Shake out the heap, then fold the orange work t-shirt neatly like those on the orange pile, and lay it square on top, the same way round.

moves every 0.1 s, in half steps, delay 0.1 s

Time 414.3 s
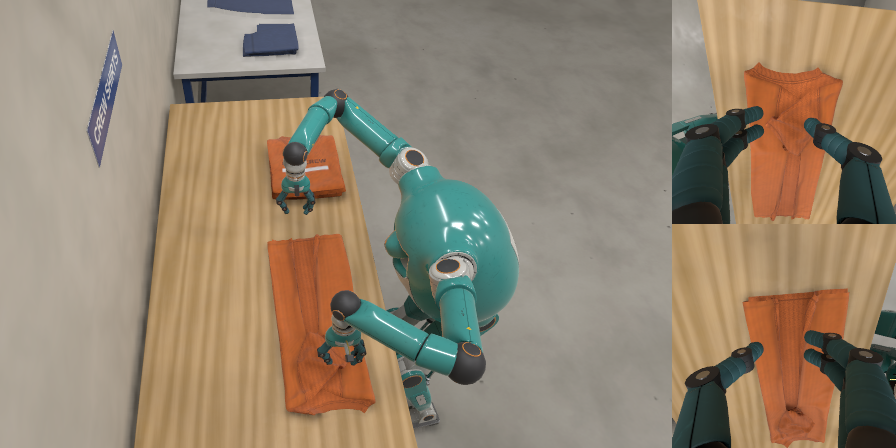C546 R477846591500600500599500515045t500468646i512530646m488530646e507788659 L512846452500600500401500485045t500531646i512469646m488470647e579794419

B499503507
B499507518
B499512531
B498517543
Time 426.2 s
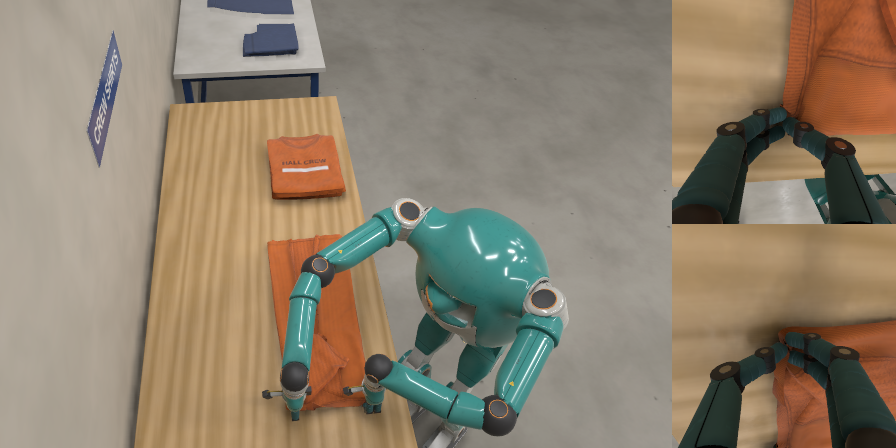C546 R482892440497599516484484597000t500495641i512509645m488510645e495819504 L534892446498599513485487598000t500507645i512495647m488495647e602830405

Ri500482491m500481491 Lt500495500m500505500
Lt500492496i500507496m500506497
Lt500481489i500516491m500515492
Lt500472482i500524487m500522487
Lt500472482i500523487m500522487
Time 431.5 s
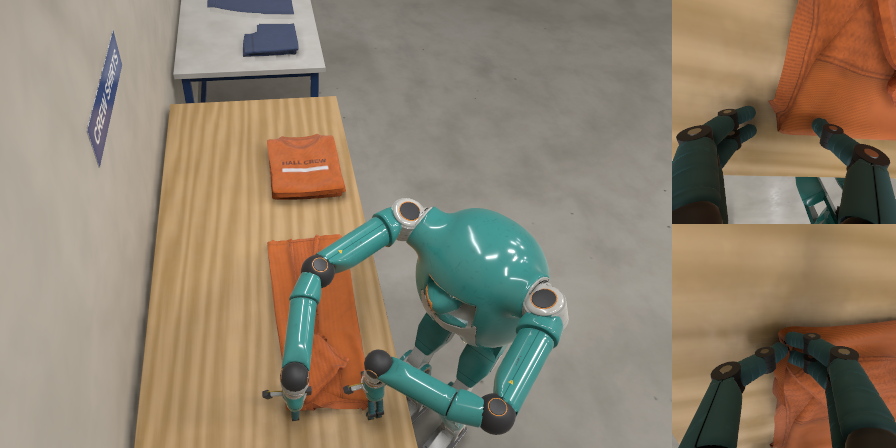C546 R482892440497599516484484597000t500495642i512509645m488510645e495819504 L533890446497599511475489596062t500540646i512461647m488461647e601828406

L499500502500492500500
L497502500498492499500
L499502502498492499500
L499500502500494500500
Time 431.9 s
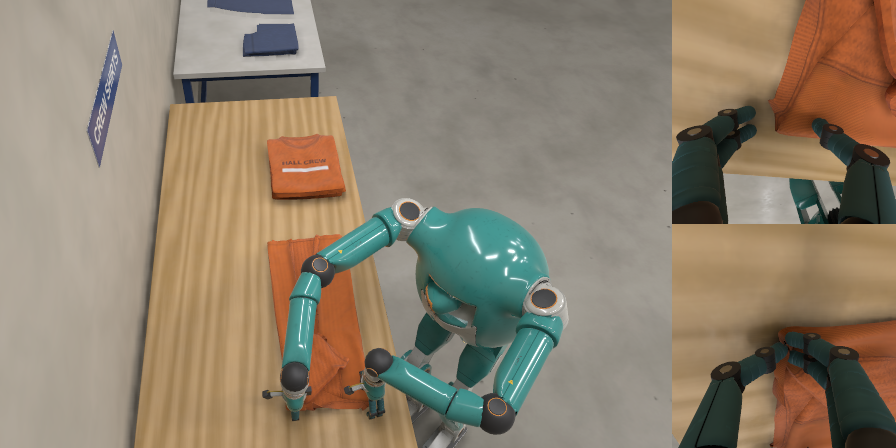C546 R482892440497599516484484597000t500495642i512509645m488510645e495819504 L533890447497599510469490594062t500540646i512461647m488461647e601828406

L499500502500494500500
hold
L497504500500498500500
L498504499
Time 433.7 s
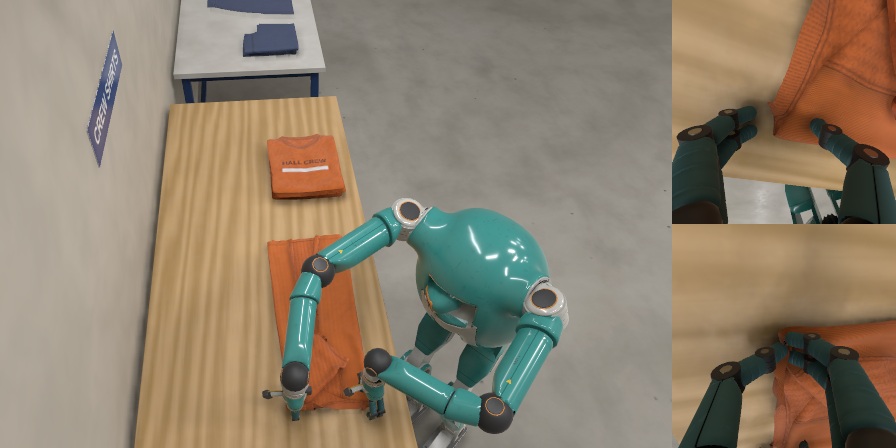C546 R482892440497599516484484597000t500495642i512509645m488510645e495819503 L533892447497600508464491593056t500536645i512463646m488463646e600829407

Lt500476493i500521496m500522496
L500506500504500501500t500485496
L500502500504500501500t500513505i500494503m500494503
Li500491504m500491504
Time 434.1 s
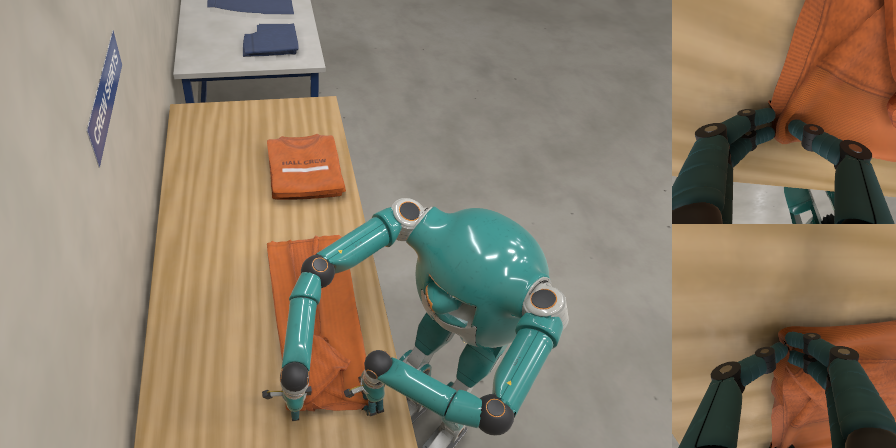C546 R482892440497599516484484597000t500495642i512509645m488510645e495819504 L533893447496599510464489593012t500513640i512483643m488484643e601830406

L500500500503500502500t500520506i500490503
Lt500509503i500495502m500496502
L501506498504500501500t500499501i500496502m500496502
Lt500494499i500500502m500500502
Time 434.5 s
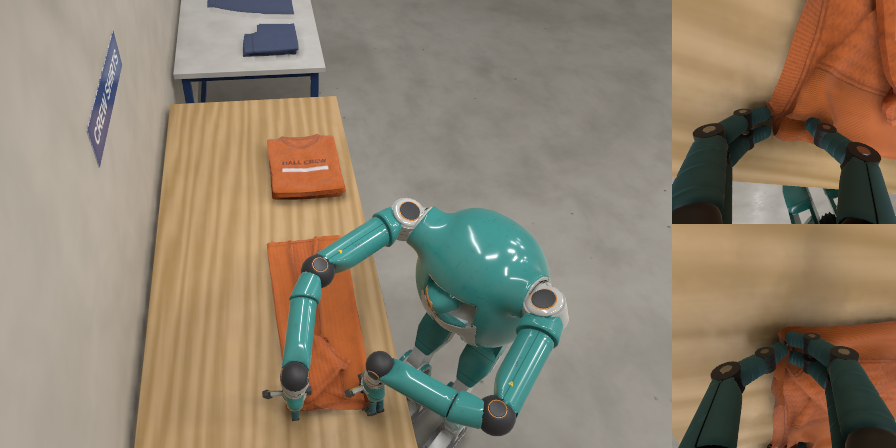C546 R482892440497599515484484598000t500495642i512509645m488510645e495819504 L533892448495599512464487592039t500533647i512477646m488478646e602830406

L501508498504498501500t500491498i500501501m500500501
L500508500504500501500t500490497i500504499m500503499
L500508500506500502500t500481493i500512496m500512496
L499508502506500502500t500473489i500520493m500520493
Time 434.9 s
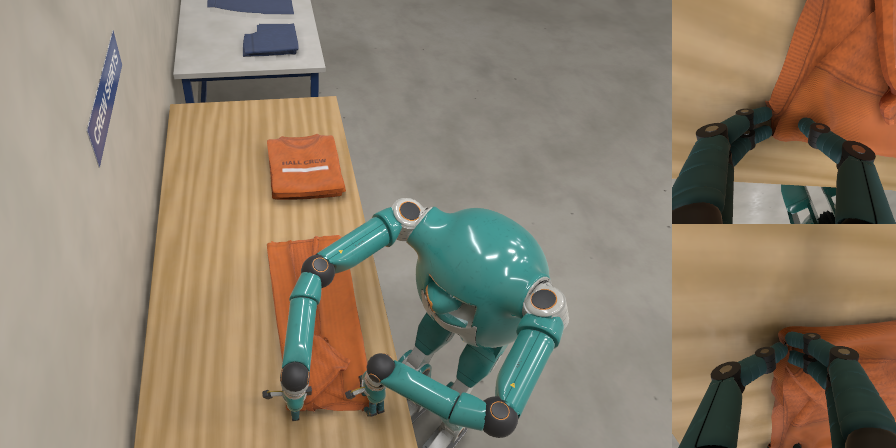C546 R482892440497599516484484597000t500495642i512509645m488510645e495819503 L533892447494599515464484592026t500523645i512480646m488480646e603831405

L499506502506500502500t500475488i500520492m500520492
L500502500508500503500t500482492i500516495m500515495
L501500498506500502500t500488495i500512496m500513496
L501502498504500501500t500489496i500511497m500511497
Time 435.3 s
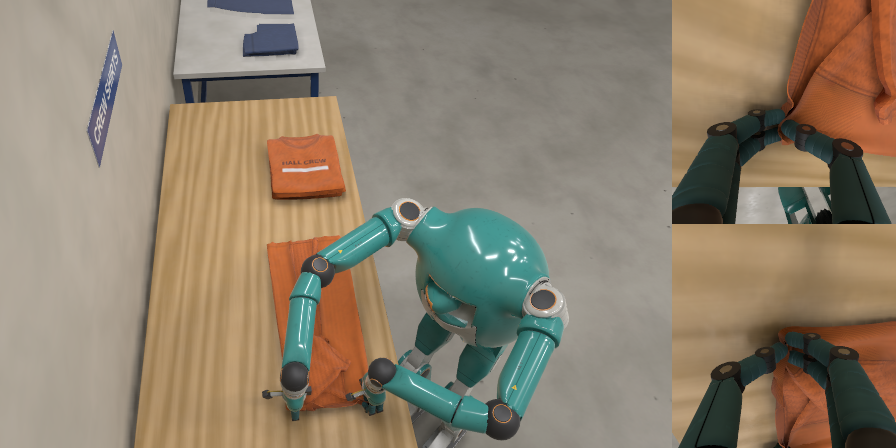C546 R482892440497599516484484598000t500495642i512509645m488510645e495819504 L533893448492598520464479591000t500506639i512493642m488492642e605832404

L500502500t500490496
Lt500493498i500508498m500508498
Lt500496499i500505498m500506498
Lt500494498i500507498m500508497
Lt500494498m500507497
L499504502t500487494i500512495m500513494
Lt500482490i500516492m500517492
Lt500482490i500517492
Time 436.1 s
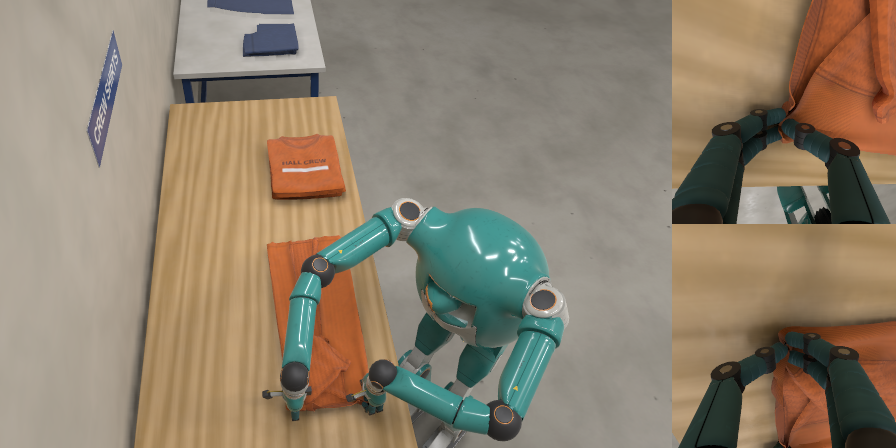C546 R482892440497599516484484598000t500495642i512509645m488510645e495819504 L533893448491597521464477591000t500506641i512494644m488493644e606833404

Lt500482490m500518492
Lm500518491
L500504500t500481489i500517491
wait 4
R499496502 L500496503
R499490504 L499490504
R499484504498500499500 L499484504
R499482504i500481491 L499482507
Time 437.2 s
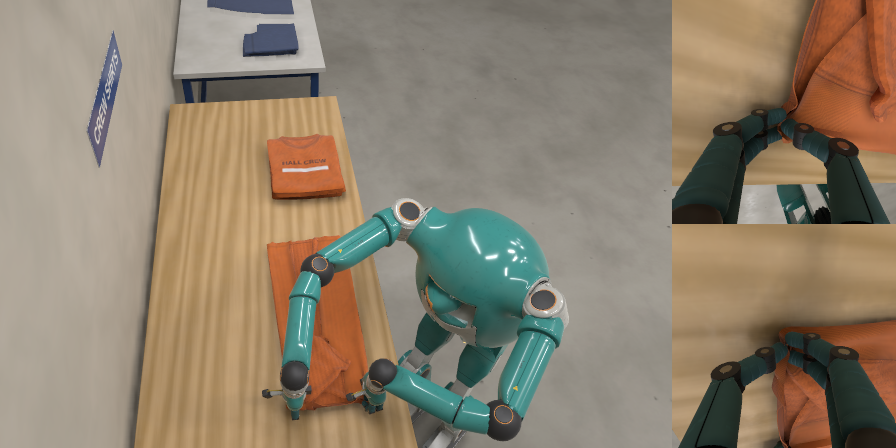C546 R482891441497599516484484597000t500496642i512509645m488509645e495818504 L533892448492597521464477591000t500505641i512494644m488494645e605832404

R497480508498500499500 L499480507498502499500
R497478510 L498476512
R498476512497500500500 L498474512498500499500
R498476512496500499500t500519488 L498476512497500498500
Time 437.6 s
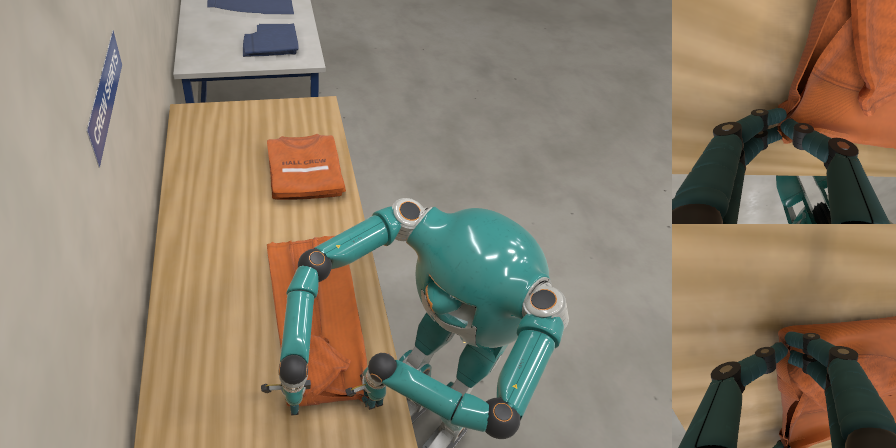C546 R481886442498599514484486598000t500495642i512509645m488509645e492814508 L533887450492598520465478591000t500505641i512494644m488494645e604829404

R498476512 L497476510
R498476512497500498500 L497476510497500500500
R498476512 L497476513497500500500
R499478514 L498476516498500499500
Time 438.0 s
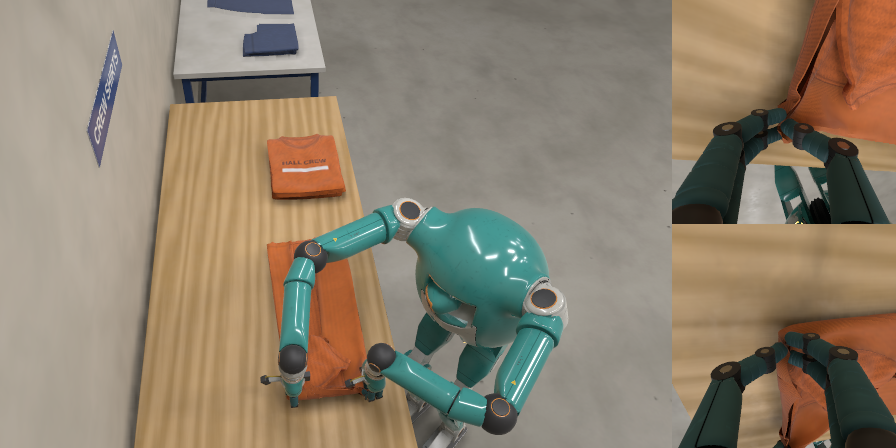C546 R481881445498599512484488598000t500495642i512509645m488509645e490812512 L532882452493598518465480592000t500505641i512494644m488494645e602827405

R496478518497500500500 L498478516498500499500
R496478518e488480521 L499478517498500499500
R496478515e492478519 L498476519498500499500
R498478516 L496478518498500499500e487480507
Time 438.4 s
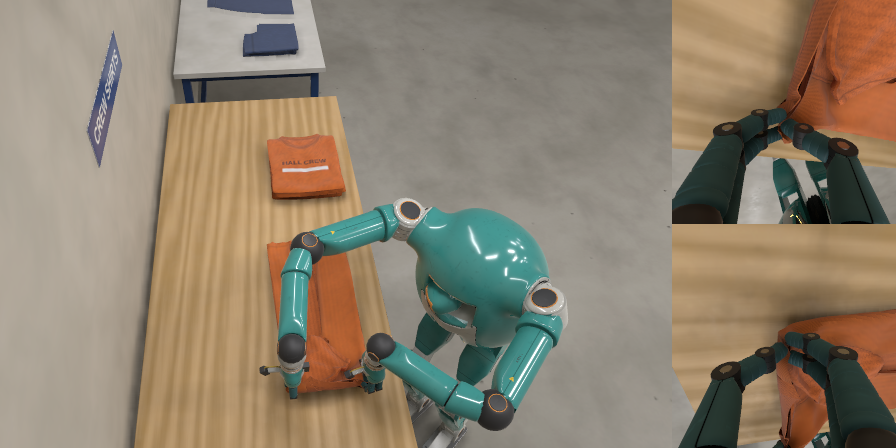C546 R481876448498599510484490598000t500495642i512509645m488509645e487807517 L532876456494598517465482592000t500505641i512494644m488494645e598823407

R498476516498500499500 L496478515
R496476518 L498476516498500499500
R498480516498500499500 L499478517498500499500
R496478515 L498478516
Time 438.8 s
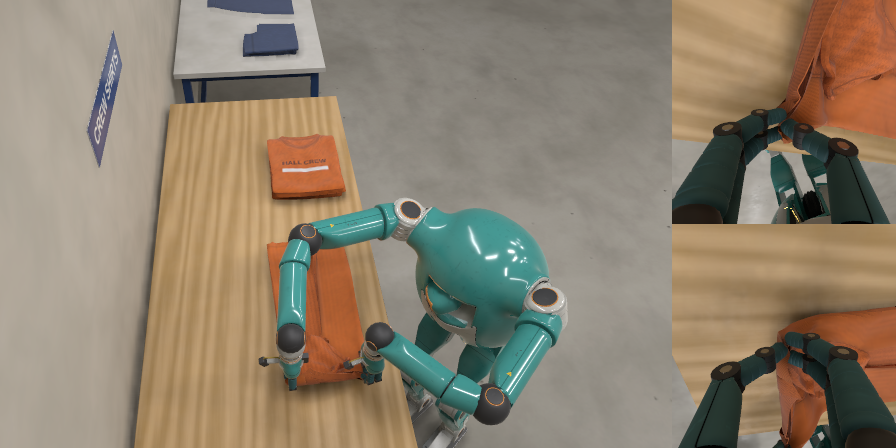C546 R480871451499600509484491598000t500495642i512509645m488509645e486805521 L531872459494599516465483592000t500505641i512494644m488494645e597820408

R498486509 L498488509
R500496503
hold
hold
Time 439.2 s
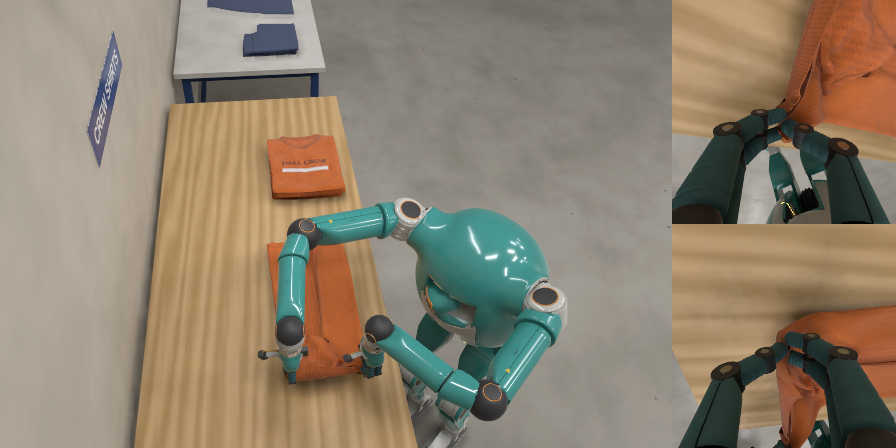C546 R480868454499600508484491598000t500495642i512509645m488509645e485803523 L531869461494599515464484592000t500505641i512494644m488494645e595818409

L500498500
hold
hold
L498500499
hold
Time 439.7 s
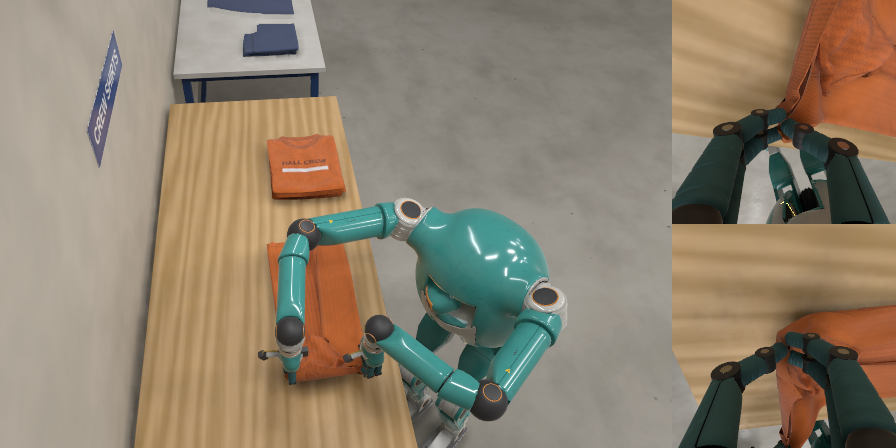C546 R480868453499600509484491598000t500495642i512509645m488509645e485803523 L531869461494599515464484592000t500505641i512494644m488494645e595818409

hold
hold
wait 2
R497484513497500500500 L497484513498500499500
R496468525496500499500 L496468528496500499500
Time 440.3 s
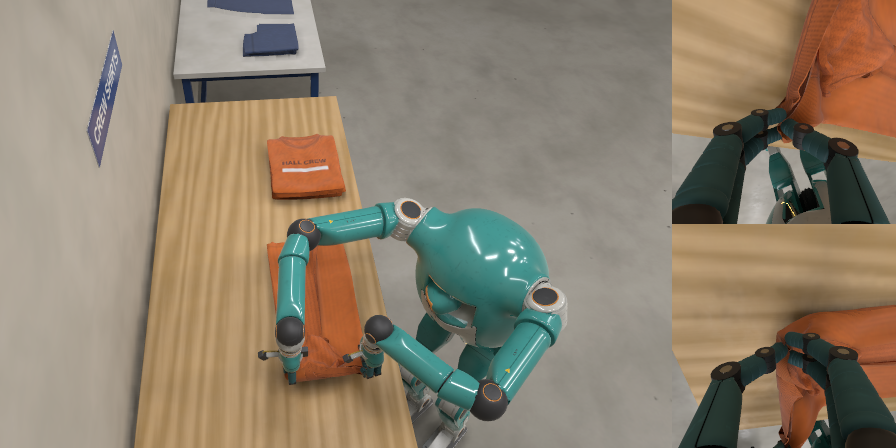C546 R480868454499600508484491598000t500495642i512509645m488509645e485803523 L531869461495599515464484592000t500505641i512494644m488494645e595818409

R494460531496500499500 L494460533496500499500
R495462532 L495462532497500498500i500517491
R496462530498500499500 L495462529497498498500
R495462529496500499500 L495462529496500499500
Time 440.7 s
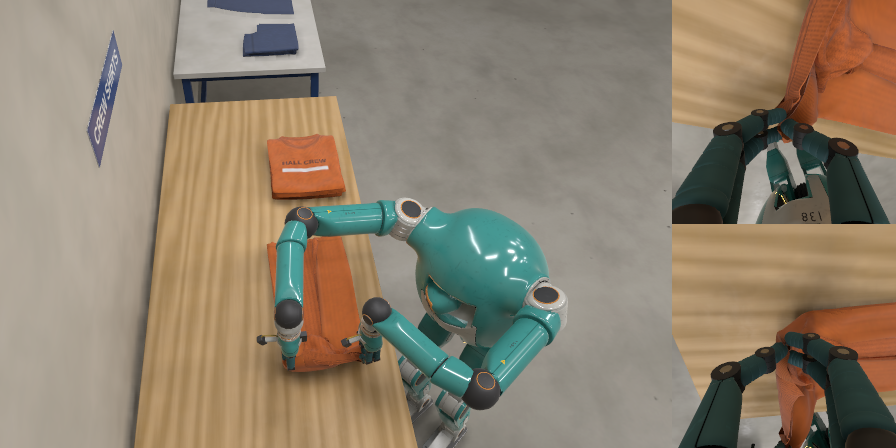C546 R479860460499600506484494599000t500495642i512509645m488509645e483799531 L530861467496599512464487593000t500505641i512495644m488494645e590813413

R494462531496500499500 L495462532496500499500
R495462532497500498500 L495462532
R496462530497500498500 L495462532497500498500
R495464529 L495464529
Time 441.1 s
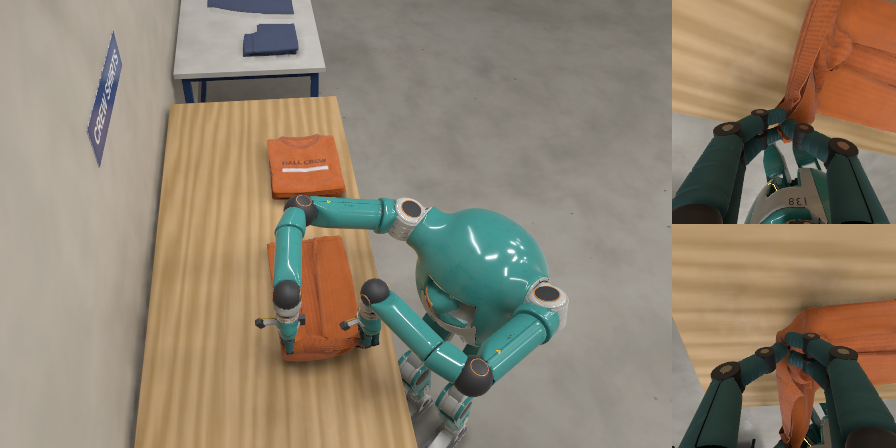C546 R478852467500600503484497599000t500495642i512509645m488508645e482796539 L529852474496599509464490593000t500505641i512495644m488494645e586807418

R495466529497500500500 L495466529496500499500
R496466528497500500500 L496468528
R495466526 L496466528498500499500
R495468526498500499500 L495466526498500499500
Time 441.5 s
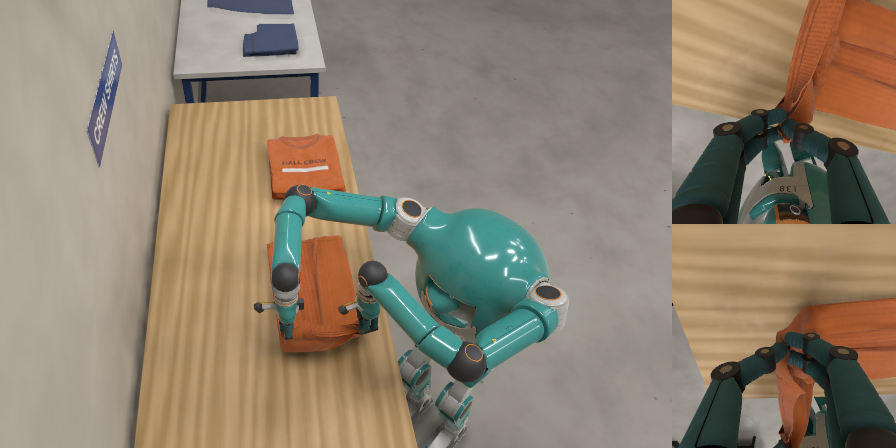C546 R477844473500600500484500599000t500495642i512509645m488508645e482793546 L528845480497600507464493593000t500505641i512495644m488494645e582801424

R496468528497500498500 L495468529
R495468529 L495468529498500499500
R495468529497500500500 L495468529496500499500
R496468528497500500500 L496468528
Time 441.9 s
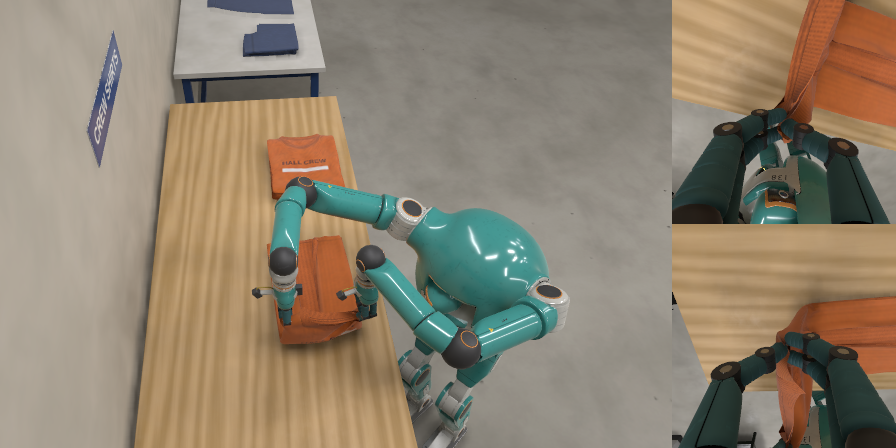C546 R475837479500600499484502599000t500495642i512509645m488508645e482791552 L527838486498600505464495593000t500505641i512495644m488494645e579797430

R496468528 L496468528498500499500
R495468526498500499500 L495468526498500499500e494464531
R495470526497500498500e506488528 L495470526e498454532
R496474525 L496472525497500500500
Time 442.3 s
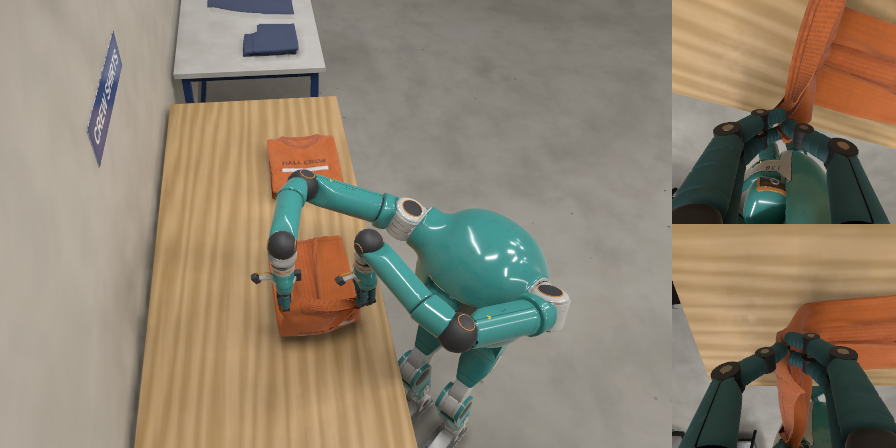C546 R474830485501600497484503599000t500495642i512509645m488508645e483789558 L526831492499600503464497593000t500505641i512495644m488494645e577790437

R497474523497500500500 L497474523
R497478520 L497478520498500499500
R497484513 L497486513
hold
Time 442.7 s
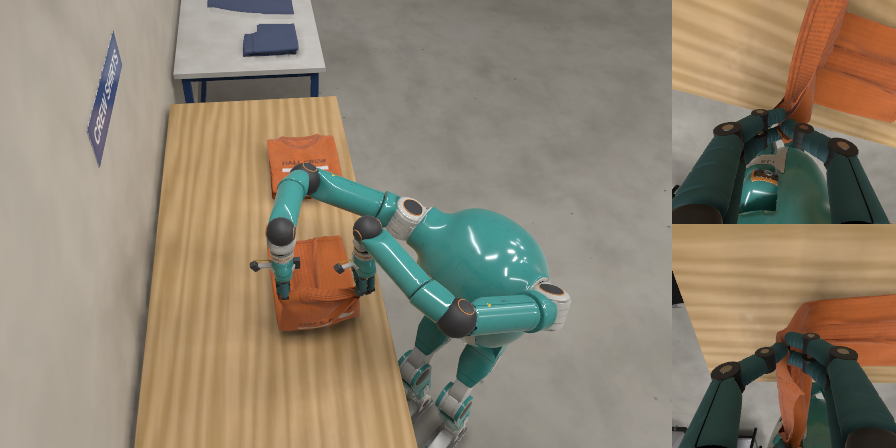C546 R474825489501600495484505599000t500495642i512509645m488508645e484787563 L525826497499600501464498593000t500505641i512495644m488494645e576785443

L500500500
hold
hold
hold
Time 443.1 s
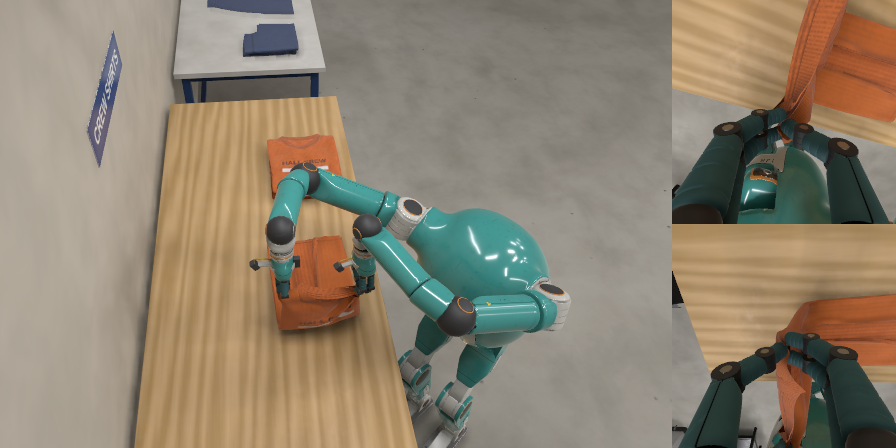C546 R474825489501600495484505599000t500495642i512509645m488508645e484787564 L525826497499600501464498593000t500505641i512495644m488494645e576784444

hold
hold
L500502500
hold
hold
